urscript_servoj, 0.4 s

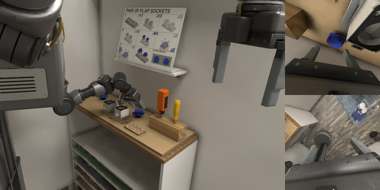R joints -28 136 36 114 -71 35 145, 441 -396 467, 0 0 -100, 0 -100 0, 110. L joints 0 8 14 113 -27 -77 -131, 507 368 89, 56 14 -81, -48 86 -18, 76. Torso joints 918. Base. Camera 163 -661 570, 32 88 -35, 95 -32 5
servoj([-0.4810, 2.3671, 0.6330, 1.9920, -1.2414, 0.6140, 2.5358]) # right
rq_move(0) # right
servoj([-0.0023, 0.1312, 0.2360, 1.9669, -0.4712, -1.3485, -2.2789]) # left
rq_move(80) # left
set_torso([0.918])
set_base([0.000, 0.000, 0.0000])

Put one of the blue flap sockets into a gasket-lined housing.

servoj([-0.4770, 2.3683, 0.6376, 2.0010, -1.2417, 0.6149, 2.5461]) # right
servoj([0.2867, -0.0456, 0.5183, 1.6954, -0.6434, -1.7726, -2.4508]) # left
